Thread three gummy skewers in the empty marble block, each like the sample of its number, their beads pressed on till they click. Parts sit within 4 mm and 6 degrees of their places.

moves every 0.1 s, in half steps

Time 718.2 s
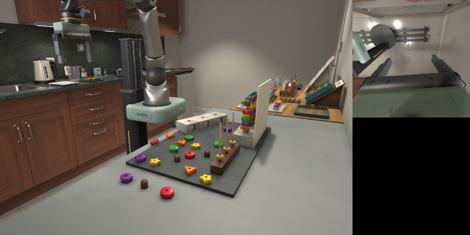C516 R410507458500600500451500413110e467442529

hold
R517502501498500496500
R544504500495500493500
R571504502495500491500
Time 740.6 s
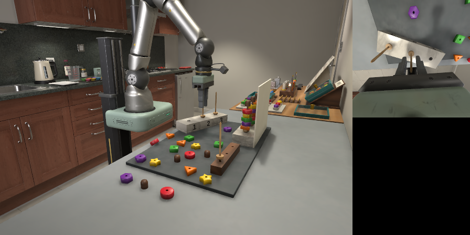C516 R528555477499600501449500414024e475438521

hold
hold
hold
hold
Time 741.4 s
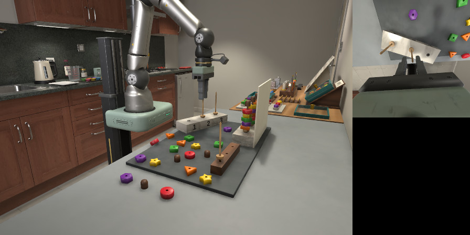C516 R528543477500600500449500414024e468436524

R502392488
R501394480
R502400463498500499500
R501408446
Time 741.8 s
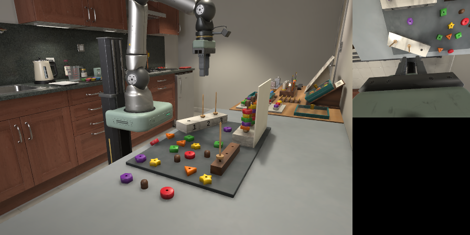C516 R528520472500600499449500414024e460435527

R500430425
R501454405499500502500
R500480393
R500500391498500499500
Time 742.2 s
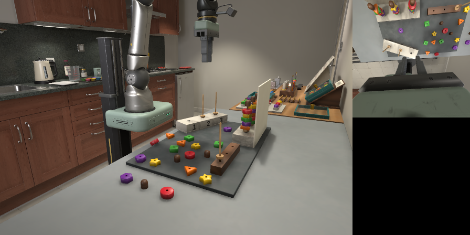C516 R528509453500600499449499414024e468437521

R501516389
R500528391497500500500
R500536393
R499540398497500497500
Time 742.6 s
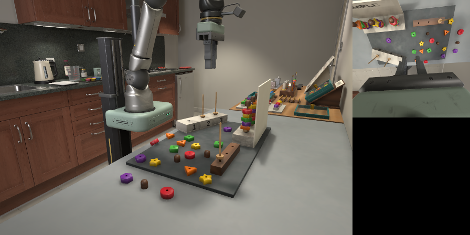C516 R528514429500600498449498414024e482443507

R500546399497500497500
R499548401
R501552402497500500500
R499556403
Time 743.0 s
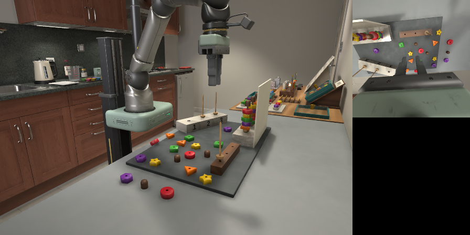C516 R528524407501600497449498414024e490454490

R500560406497500497500
R500562412
R500552435
R500540459497500500500e513538469
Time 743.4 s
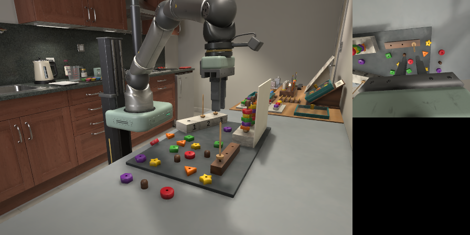C516 R528537388502600496449498414024e494468475

R501524480e512520489
R502514494
hold
hold
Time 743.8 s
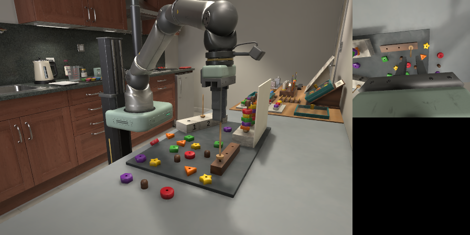C516 R528541386502600495449496414024e496471473

hold
R504528498
R505556497
R505564497
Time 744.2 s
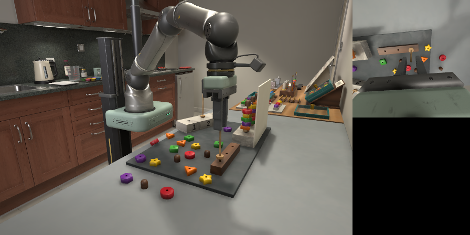C516 R529548385501600495449496414024e497472472

R501552498
R501538498
R501524498
R500514500
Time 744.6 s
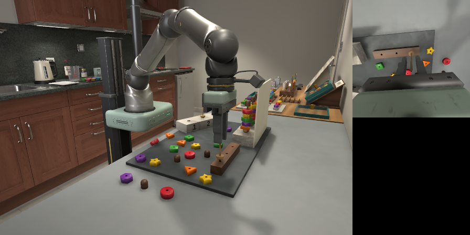C516 R529556385501600495449496414024e498475471

R498508499
R500504500
hold
hold
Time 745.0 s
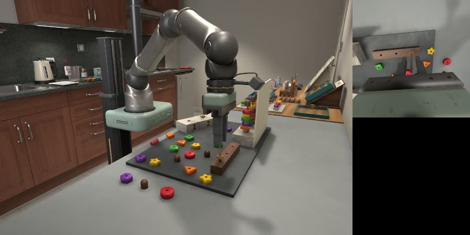C516 R529557385502600495449496414024e498475470

R500500500500500500476
hold
hold
R500500500
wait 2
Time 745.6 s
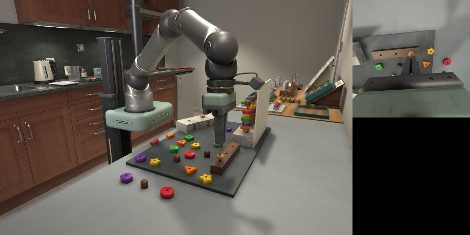C516 R529557385501600495449496414004e498475470

R499476502
R499452504
R498444512
R496450523
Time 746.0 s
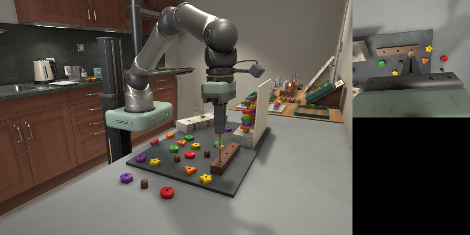C516 R529549386502600495449496414004e497472473

R489456551
R483464577503500500500
R482474594
R481486596
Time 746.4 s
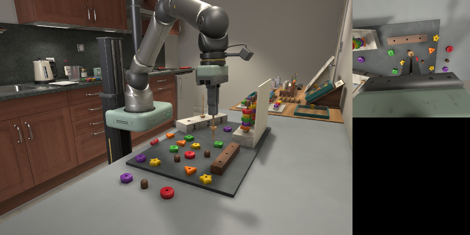C516 R526541401502600495449497414004e493458485

R481490596503500503500
R481492596
R482496597
R481496598503500500500
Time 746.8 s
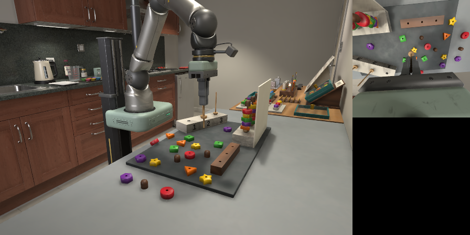C516 R521539423501600496449497414004e485447501

R481498596504500501500
R481500596
R482500597
R482500597503500500500
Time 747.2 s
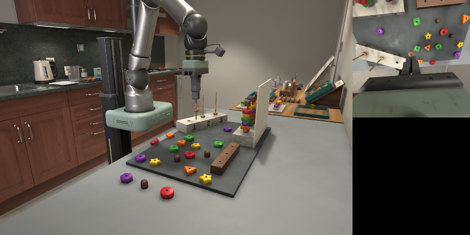C516 R517539444501600498449498414004e474439514

R481502596504500501500
R482502591
R487502569
R493502543502500501500
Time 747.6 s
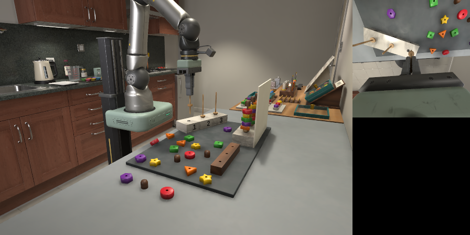C516 R513539463501600499449500414004e462436523

R498502522
R498500509
hold
hold
R500500500
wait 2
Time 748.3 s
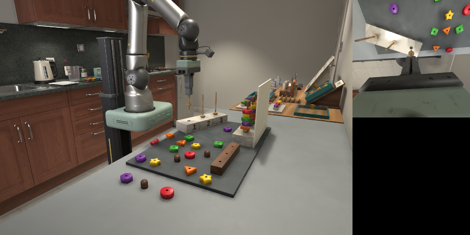C516 R513540466500600500449500414004e460435525

R500520500
R499536502502500501500
R498536499
R498524499
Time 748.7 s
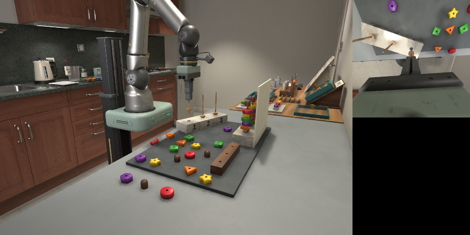C516 R512545466499600501449500414004e464436523

R500514500
R502510501
R500508500
R500508500
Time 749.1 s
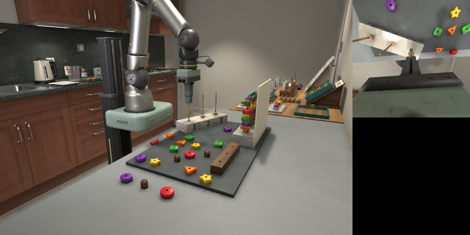C516 R512548466500600501449500414004e465436522

hold
hold
hold
R500516500
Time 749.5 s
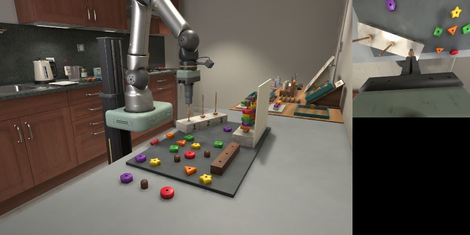C516 R512549466500600500449500414004e466436522

R500530500
R500530500
R500520500
R500512500
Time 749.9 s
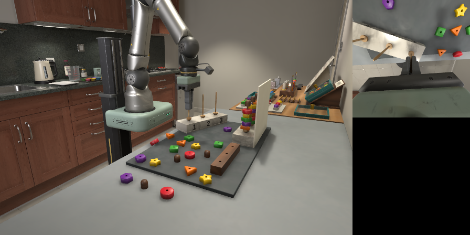C516 R512555466500600501449500414004e469437520

R500506500500500500520
hold
hold
hold
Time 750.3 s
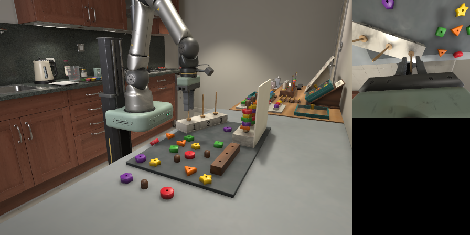C516 R512555466500600501449500414024e470437519

hold
hold
R500472500
R501442498500498500500
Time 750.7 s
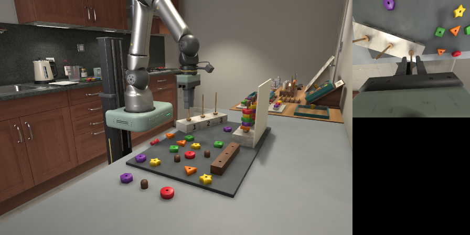C516 R512551466500600500450500414024e468437520

R501418498
R504406493500496500500
R508400484500494500500
R517410467500496500513
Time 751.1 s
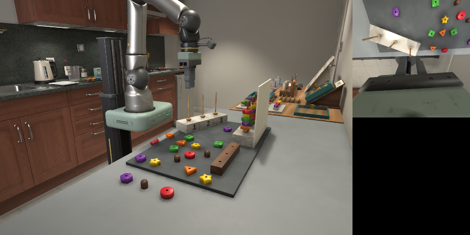C516 R514530463500600500452500412026e459435525

R530450442500496500500
R538496423500496500500
R540536417502496501500
R538558423500496500500e590530445
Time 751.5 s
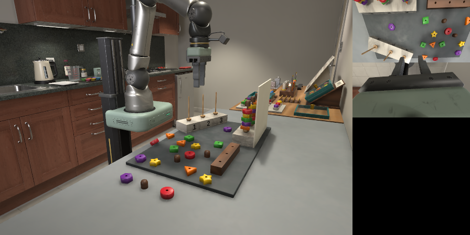C516 R522531447500600501455501411037e471438517

R537570427498496499500
R533576432498496499500
R531580435498496499500
R530582439498496499500
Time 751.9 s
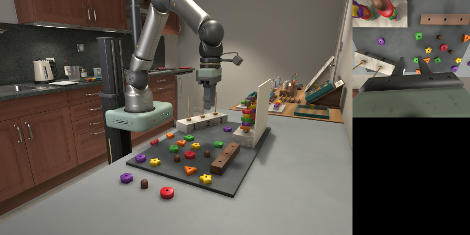C516 R529547433500600501458500409037e488447504

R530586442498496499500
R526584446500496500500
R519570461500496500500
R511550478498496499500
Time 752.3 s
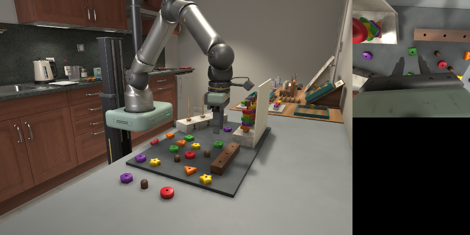C516 R534564423500600501461501408037e498458492

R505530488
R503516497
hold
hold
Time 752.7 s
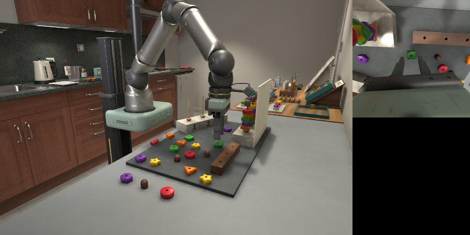C516 R535567422500600500461500408037e500460490

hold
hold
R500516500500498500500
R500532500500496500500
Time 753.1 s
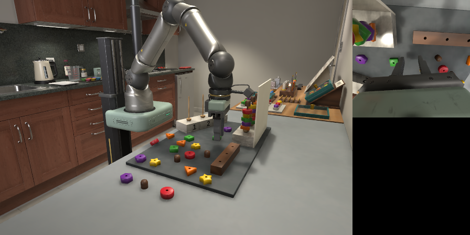C516 R535569422500600500462500407037e500460490

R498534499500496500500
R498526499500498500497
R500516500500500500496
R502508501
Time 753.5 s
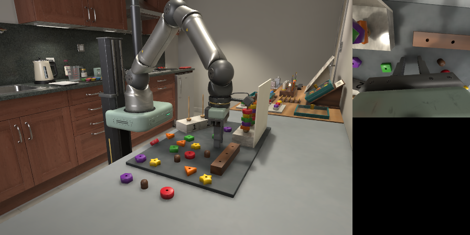C516 R535574421500600500464500407033e501463488

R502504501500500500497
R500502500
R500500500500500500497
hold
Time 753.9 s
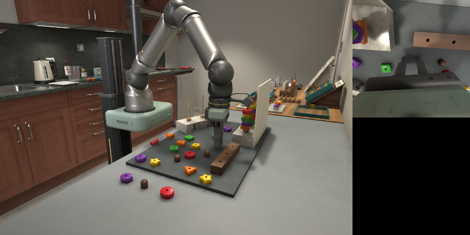C516 R535574422500600500464500407027e502463487

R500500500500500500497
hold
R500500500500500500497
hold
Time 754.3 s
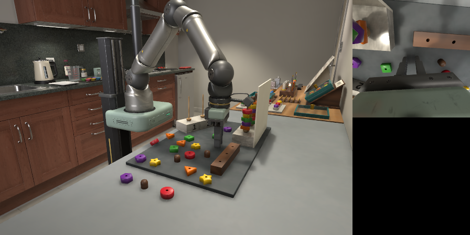C516 R535574422500600500464500407021e502463487

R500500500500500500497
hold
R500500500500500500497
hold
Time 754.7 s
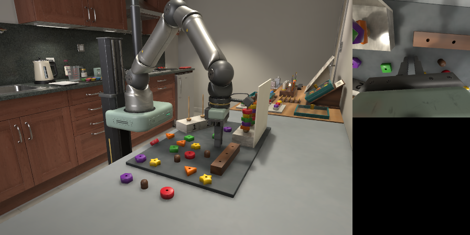C516 R535574422500600500464500407015e502463487

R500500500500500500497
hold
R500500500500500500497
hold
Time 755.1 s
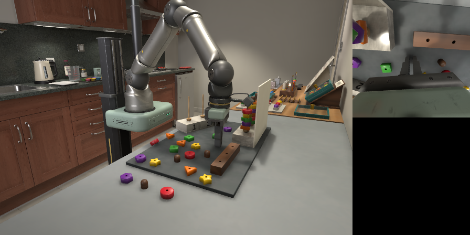C516 R535574422500600500464500407008e502463487

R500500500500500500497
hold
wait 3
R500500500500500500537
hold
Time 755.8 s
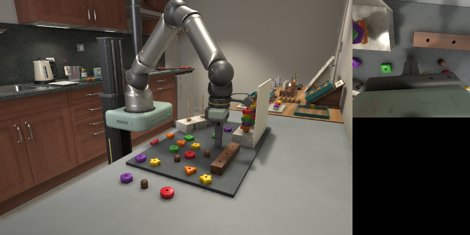C516 R535574422500600500464500407004e502463487

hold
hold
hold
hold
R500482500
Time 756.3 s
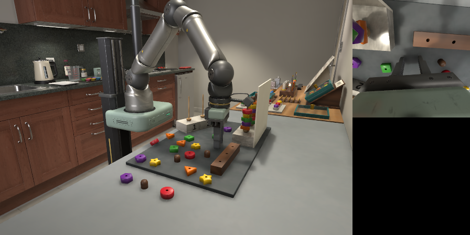C516 R535574422500600500464500407037e502463487

R500466500
R500462500
R500472500
R501484498
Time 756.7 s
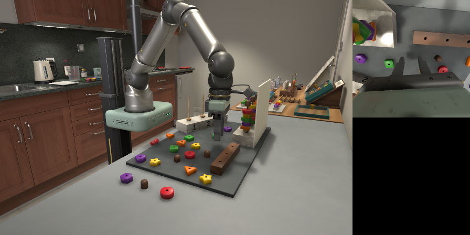C516 R535567422500600500464500407037e500460490

hold
hold
hold
hold
R504494539499502502500
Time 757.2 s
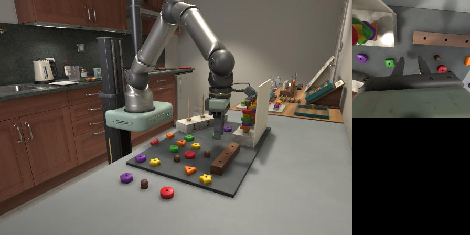C516 R535567422500600500464500407037e500460490

R506490578499504502500
R508494587500506500500
R505504572500506500500
R503506547500504500500
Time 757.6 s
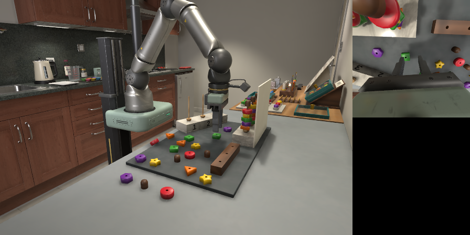C516 R536566438500600499460499408037e498453500

R502506523
R502506507
hold
hold
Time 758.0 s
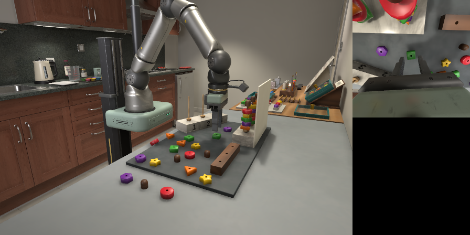C516 R536567441500600499459499409037e498453502

hold
R500516500
R500530500
R501532498
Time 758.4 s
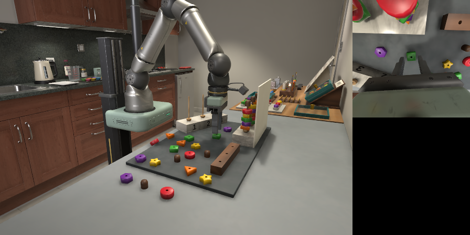C516 R537570441500600499459499409037e499454500

R498526499503500500497
R498516499501500498496
R500508500500500500497
R500504503
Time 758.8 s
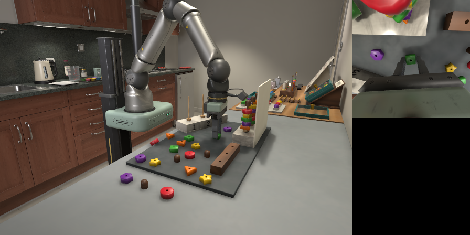C516 R536574441500600500459500409031e500456498

R500502500500500500497
hold
R500500500500500500497
hold
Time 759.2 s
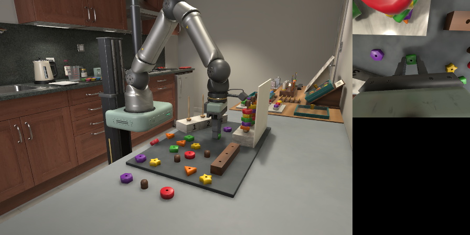C516 R536574441500600500459500409027e500456498

hold
hold
R500500500500500500497
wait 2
R499474507500498500500e495488519
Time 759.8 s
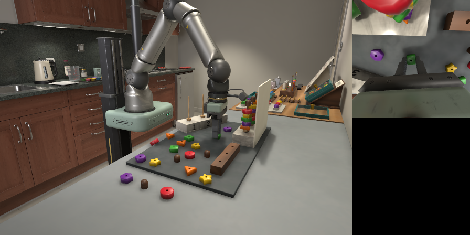C516 R536574441500600500459500409024e500456498

R497446516500494500500
R493424533500492500497
R489416548500490500500
R487414559500486500500
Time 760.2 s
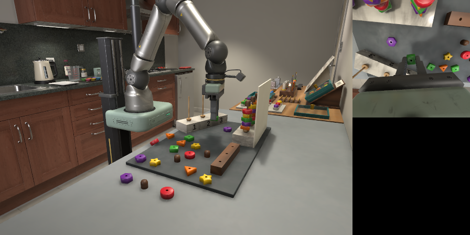C516 R535557450500600500466500406023e492448508

R485418565500486500500
R485422568500488500500
R484424570502486501500
R484426573502486501500
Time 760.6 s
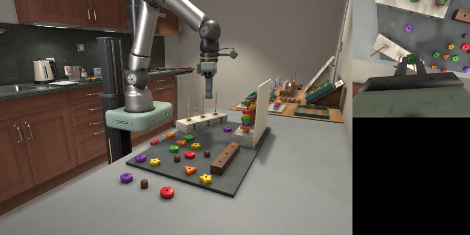C516 R531539465500600500476500403023e476439519

R484430573500488500500
R487444557500488500500
R491462539502490501500
R496478523
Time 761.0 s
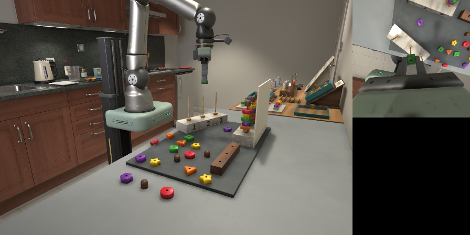C516 R528528476500600500484500401022e462436526

R497490513
hold
R502500501
hold
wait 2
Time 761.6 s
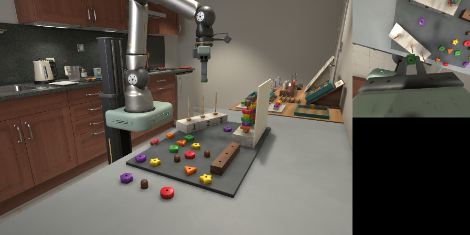C516 R528528477500600500484500401022e461435527

R495526496
R492552494
R495554493
R497540497
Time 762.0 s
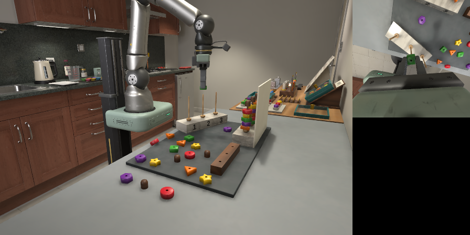C516 R527536476500600500484500401023e464436526

R500528500
R500520500
R500514500
hold
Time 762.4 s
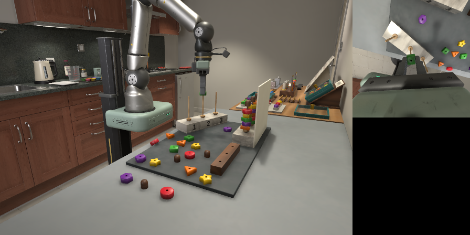C516 R527541476500600500484500401023e467436525

R500502500
hold
hold
hold
R500532503
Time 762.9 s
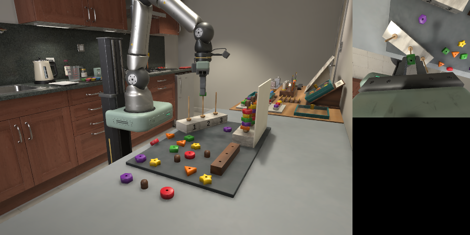C516 R527542476500600500484500401023e467436525

R502564504
R502578504499498502500
R499572504
R499554504
